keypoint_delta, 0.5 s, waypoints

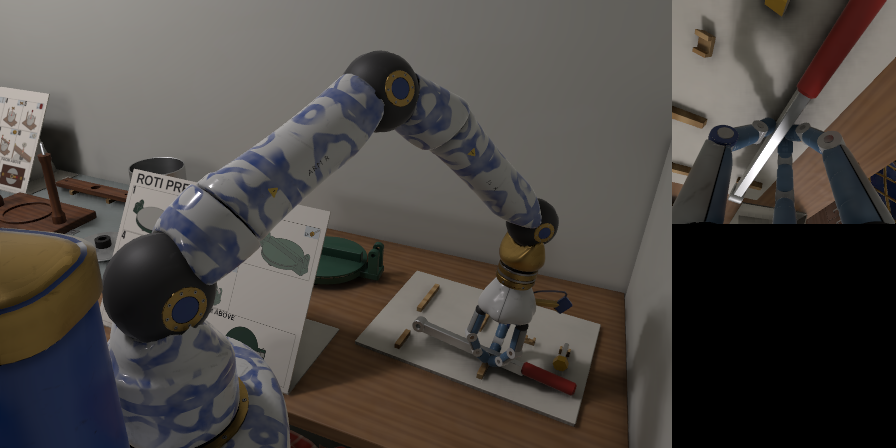R 270 607 730, -11 99 -1, -51 -7 -86, 8, tips 0 -19 147, 4 6 145, -8 6 144. Base. Camera 640, 1 44 90, 100 -1 0

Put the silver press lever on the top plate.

R501449500504500506496499493t500526484i478482480m523485481
